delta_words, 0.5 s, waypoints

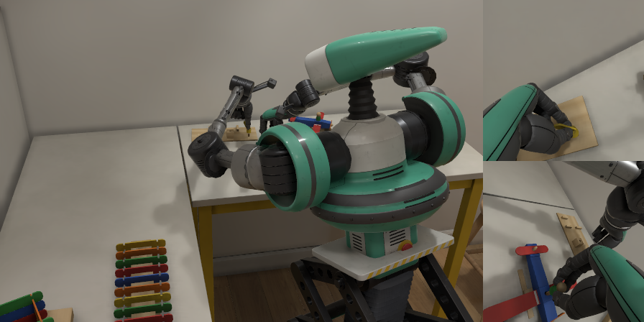R 98 746 1439, -3 100 7, -76 -7 64, 4, tips 16 36 124, 24 56 125, 6 54 125, -10 43 56, -22 42 50. L 27 778 1616, 17 98 5, 25 0 -97, 0, tips 14 -41 124, 17 -52 126, 7 -44 68, -9 -40 60, -21 -39 54. Base. Camera 828, 0 50 87, 100 -1 0

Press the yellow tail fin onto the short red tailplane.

R right 0 close 4t500514495i498491497m500492496r500500500l501499501 L up 9 tipaway 0t504475488i505527485m500500496r500499497l500499498 B500500500
